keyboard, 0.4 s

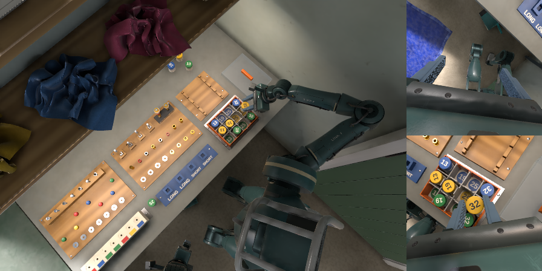R 186 1128 403, -55 84 0, -1 0 100, 35. L -83 1008 -216, 0 100 0, 38 -1 93, 110. Base. Camera 1239, 0 97 23, 100 0 0

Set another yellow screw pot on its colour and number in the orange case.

R> d1 f16 s1 x6
